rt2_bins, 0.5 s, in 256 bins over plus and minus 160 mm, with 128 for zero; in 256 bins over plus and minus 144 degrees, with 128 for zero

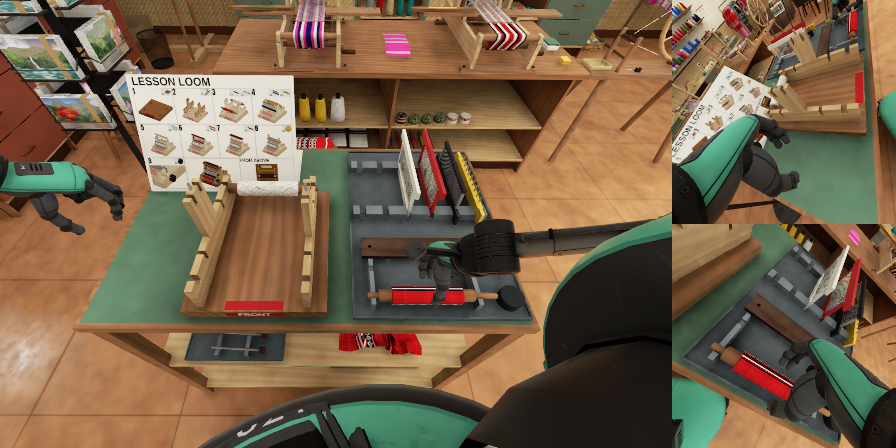R 268 -304 879, -23 12 -97, 90 -34 -26, 54, tips 15 12 124, 24 81 125, 7 81 125, -10 41 66, -21 39 60. L 543 256 1007, 0 0 -100, -32 95 0, 44, tips 15 -17 124, 24 -76 125, 6 -77 125, -10 -40 66, -21 -39 60. Base. Head -20 51. Camera 81 -26 1426, 58 -22 -79, -35 -94 1

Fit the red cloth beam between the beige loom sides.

0 129 128 105 128 128 128 121 128 131 128 128 125 128 128 126 128 128 128 128 128 128 128 128 128 128 128 128 128 136 128 128 128 128 128 128 128 128 128 128 128 128 128 128 128 128 128 128 128 128
